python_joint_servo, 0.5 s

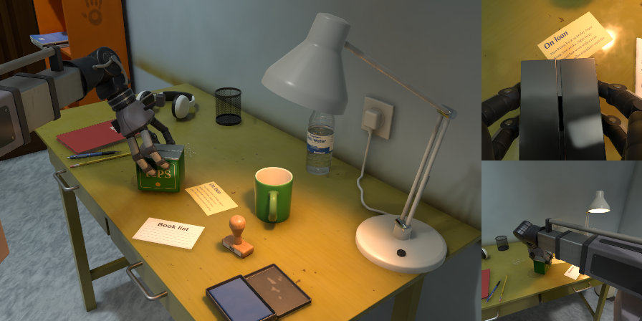R joints -80 69 67 -30 -86 168, 286 601 74, 51 -2 -86, 4 -100 5, 64, tips 18 -42 146, 18 38 146, -18 38 146, -18 -42 146. Torso joints 734. Camera 619 -327 576, -14 88 -46, 99 16 0
arm.servo_j([-1.389, 0.069, 0.067, -0.529, -1.498, 2.924])
arm.gripper.move(0.064)
arm.move_thumb(0.018, -0.042, 0.146)
arm.move_index(0.018, 0.038, 0.146)
arm.move_middle(-0.018, 0.038, 0.146)
arm.move_ring(-0.018, -0.042, 0.146)
torso.move(0.734)

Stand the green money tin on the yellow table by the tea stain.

arm.gripper.move(0.049)
arm.move_thumb(0.018, -0.034, 0.145)
arm.move_index(0.018, 0.026, 0.144)
arm.move_middle(-0.018, 0.026, 0.144)
arm.move_ring(-0.018, -0.030, 0.145)
torso.move(0.726)
